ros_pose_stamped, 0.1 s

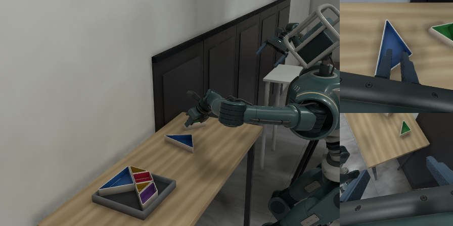R 315 -380 322, 51 54 -67, 86 -36 36, 110. L 568 100 123, 60 -26 -76, -40 -92 0, 18. Base. Camera 13 1578 841, 37 -84 -39, -92 -39 -3
right_pose: {position: {x: 0.3152, y: -0.3799, z: 0.3215}, orientation: {x: -0.722, y: -0.561, z: -0.401, w: 0.061}}
right_gripper: {position: 0.1100}
left_pose: {position: {x: 0.5683, y: 0.0997, z: 0.1229}, orientation: {x: 0.918, y: -0.194, z: 0.339, w: 0.070}}
left_gripper: {position: 0.0179}
base: {forward: 0.0000, left: 0.0000, turn_left: 0.000}

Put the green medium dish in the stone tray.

right_pose: {position: {x: 0.3151, y: -0.3801, z: 0.3214}, orientation: {x: -0.721, y: -0.561, z: -0.401, w: 0.062}}
left_pose: {position: {x: 0.5770, y: 0.0445, z: 0.1199}, orientation: {x: 0.925, y: -0.148, z: 0.346, w: 0.057}}
base: {forward: 0.0000, left: 0.0002, turn_left: 0.000}
